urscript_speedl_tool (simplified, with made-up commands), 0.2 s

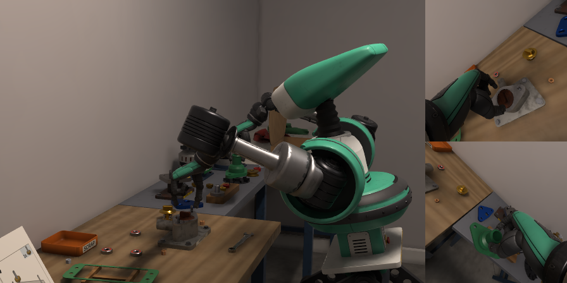R 87 404 2004, 0 100 -2, -99 0 15, 14, tips 15 27 124, 15 67 125, 7 45 62, -10 42 56, -22 42 51. L -72 467 1658, -1 100 0, 95 1 -31, 29, tips 15 -16 125, 15 -77 126, 6 -44 74, -10 -40 66, -22 -39 60. Base. Camera 575, 0 17 99, 100 -1 0

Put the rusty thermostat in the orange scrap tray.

right: speedl(in_tool([0.000, 0.000, 0.000, 0.00, 0.00, 0.00]), a=5)
right: rq_move(254)
right: set_thumb([0.000, 0.000, 0.000])
right: set_index([0.000, 0.000, 0.000])
right: set_middle([0.000, 0.000, 0.000])
right: set_ring([0.000, 0.000, 0.000])
right: set_little([0.000, 0.000, 0.000])
left: speedl(in_tool([-0.003, 0.001, 0.037, 0.00, 0.00, 0.00]), a=5)
left: rq_move(178)
left: set_thumb([0.000, 0.000, 0.000])
left: set_index([0.000, 0.000, 0.000])
left: set_middle([0.000, 0.000, 0.000])
left: set_ring([0.000, 0.000, 0.000])
left: set_little([0.000, 0.000, 0.000])
set_base([0.000, 0.000, 0.00])
